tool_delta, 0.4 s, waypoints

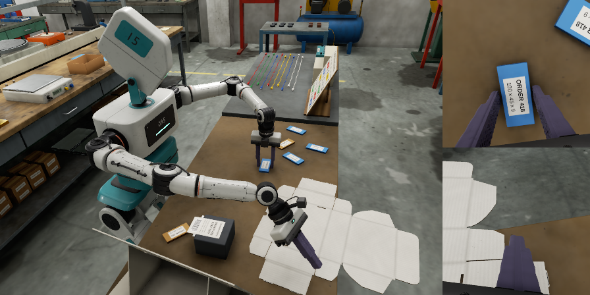R 239 821 617, 54 74 -39, -59 0 -81, 0. L 158 887 1218, 0 100 1, 96 0 -27, 52. Base. Camera 1700, -3 54 84, 100 5 0

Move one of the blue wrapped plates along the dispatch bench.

R500500500 L502499490500500500476 B500500500
